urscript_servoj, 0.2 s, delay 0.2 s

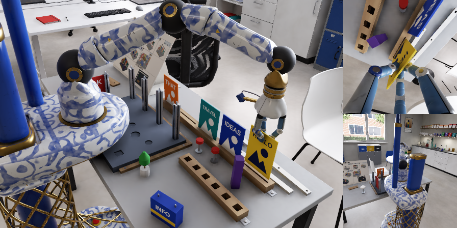R joints 24 58 -43 63 37 72 -63, 487 -416 171, 0 0 -100, 100 1 0, 0, tips 0 -9 147, 4 5 146, -6 5 146. Torso joints 575. Base. Camera -171 -903 735, 46 71 -54, 84 -53 2
servoj([0.4128, 1.0045, -0.7474, 1.0944, 0.6451, 1.2568, -1.1048])
rq_move(255)
set_thumb([0.000, -0.009, 0.147])
set_index([0.004, 0.005, 0.146])
set_middle([-0.006, 0.005, 0.146])
set_torso([0.575])
set_base([0.000, 0.000, 0.0000])

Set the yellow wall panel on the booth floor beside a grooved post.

servoj([0.4339, 0.9329, -0.7593, 0.9869, 0.5929, 1.4096, -1.0595])
rq_move(204)
set_thumb([0.000, 0.015, 0.131])
set_index([-0.023, -0.013, 0.121])
set_middle([0.020, -0.012, 0.122])
set_base([0.000, 0.000, 0.0001])
